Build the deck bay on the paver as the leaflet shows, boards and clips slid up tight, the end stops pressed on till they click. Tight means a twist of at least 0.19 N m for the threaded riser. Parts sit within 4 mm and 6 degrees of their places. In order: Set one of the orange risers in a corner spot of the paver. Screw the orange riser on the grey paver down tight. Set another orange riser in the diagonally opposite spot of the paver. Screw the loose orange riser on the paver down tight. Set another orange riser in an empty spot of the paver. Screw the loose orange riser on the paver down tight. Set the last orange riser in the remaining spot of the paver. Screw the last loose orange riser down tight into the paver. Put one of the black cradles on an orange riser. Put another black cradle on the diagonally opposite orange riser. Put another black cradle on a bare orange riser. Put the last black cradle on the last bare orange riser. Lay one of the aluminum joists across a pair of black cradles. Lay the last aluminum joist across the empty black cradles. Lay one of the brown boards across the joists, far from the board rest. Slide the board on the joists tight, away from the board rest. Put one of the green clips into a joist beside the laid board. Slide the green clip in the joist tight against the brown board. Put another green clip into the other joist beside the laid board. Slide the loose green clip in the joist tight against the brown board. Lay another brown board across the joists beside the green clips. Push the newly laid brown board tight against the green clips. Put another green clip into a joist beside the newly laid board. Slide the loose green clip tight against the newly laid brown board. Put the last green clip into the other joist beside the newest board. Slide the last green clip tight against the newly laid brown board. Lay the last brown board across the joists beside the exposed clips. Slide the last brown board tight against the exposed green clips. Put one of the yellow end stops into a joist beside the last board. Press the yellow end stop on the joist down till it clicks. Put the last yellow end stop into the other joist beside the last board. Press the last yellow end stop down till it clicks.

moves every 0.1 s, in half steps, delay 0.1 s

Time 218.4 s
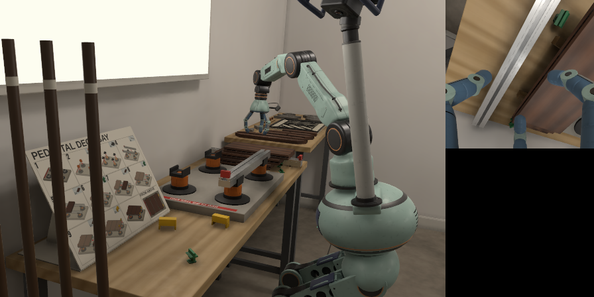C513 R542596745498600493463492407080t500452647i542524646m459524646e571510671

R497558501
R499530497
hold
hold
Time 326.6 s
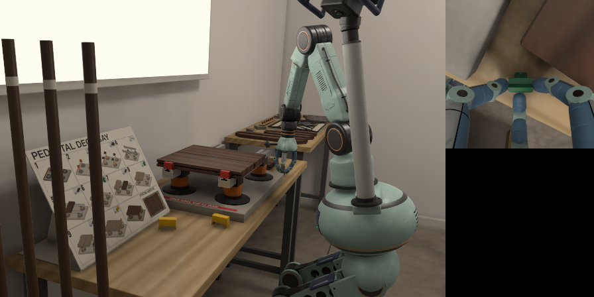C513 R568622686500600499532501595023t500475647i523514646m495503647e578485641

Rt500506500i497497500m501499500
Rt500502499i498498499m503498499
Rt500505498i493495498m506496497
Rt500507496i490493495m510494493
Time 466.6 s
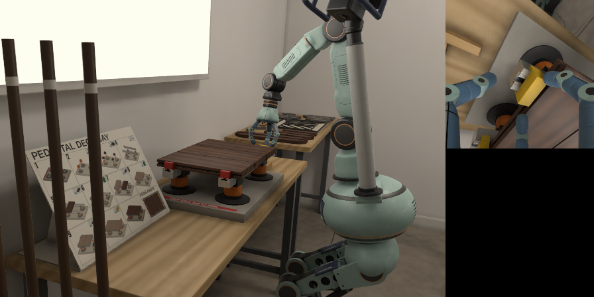C513 R542590670489598483465480408069t500458647i538521647m465524643e599474636

R504526497m497495506
Rm496495506
R503526499m496494506
R504526500m496493506
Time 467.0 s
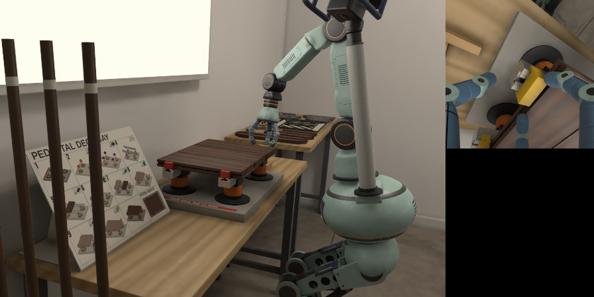C513 R542590671489598483465480408070t500458647i538522646m465525644e599474636

Rm495493506
R504524497i499499500m495492506
R504518497
R502510496505498487500m495491505
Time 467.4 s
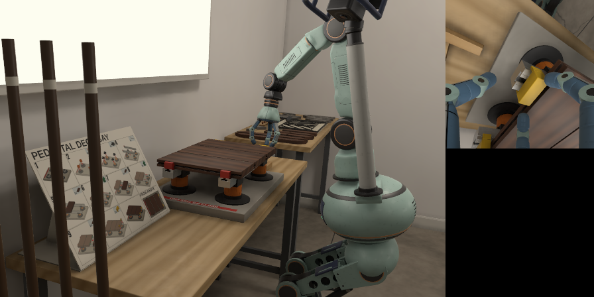C513 R543589671488598482465479409070t500458647i537522646m465526647e600474635

R500504496510500485500i500499500m495490504
R498498495512500486500m494489502
R498494495514500487500m494489501
R497494496512500490500m497494499
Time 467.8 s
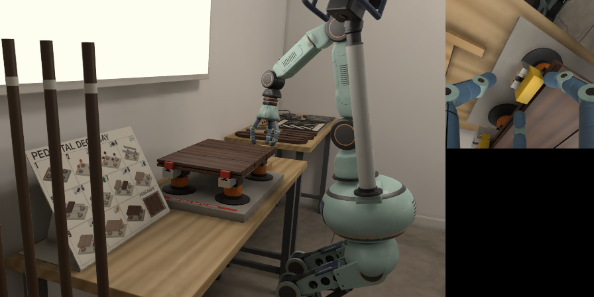C513 R543588670495599489464488407070t500458647i537521646m459516650e602474634

R498492499m503504497
Rm504506497
R500500500m503506497
hold
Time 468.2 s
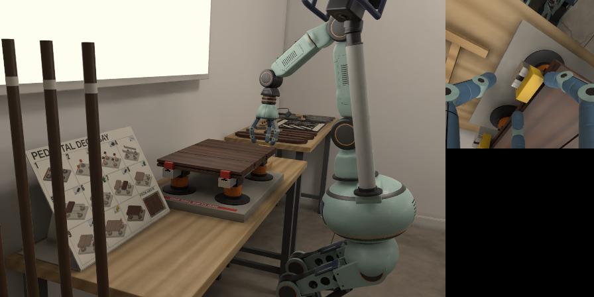C513 R543587670496600492464491407068t500458647i537521646m463520647e602473634

R501502498501500498500t500512500i490494500m512495499
R501502498m511494500
R501502498503500499500t500512500i490494500m510494500
R502502496504500497500t500512500i490494500m510494500
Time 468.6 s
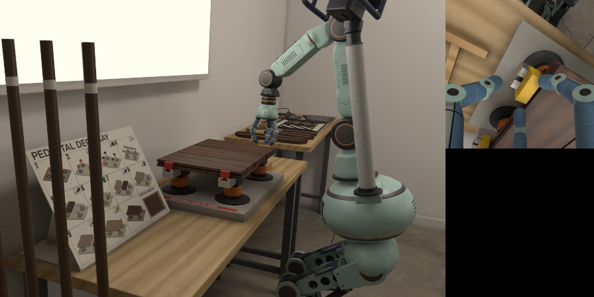C513 R543587670497600493464493407047t500469647i528516647m473516647e603473634

R500500496504500497500t500511500i490494500m509494500
R499500497503500499500t500505499i493496498m507496498
R499502497504500500500t500519491i476486487m524486487
R500502496t500505499i494497498m506497498
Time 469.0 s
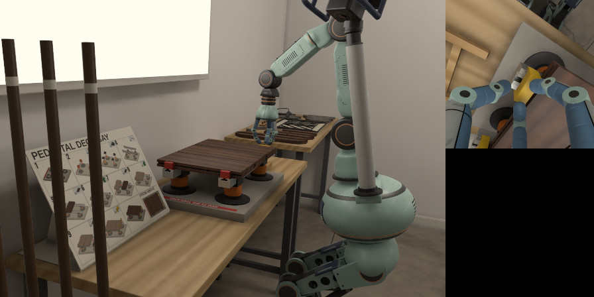C513 R543587669498600496464496407020t500481645i516509644m485508644e603473633

R502502496504500497500t500516493i482489490m518489490
R502502496504500497500t500492504i509505506m491505506
R500502496503500499500t500492504m490506506
R502502496503500499500m489507506
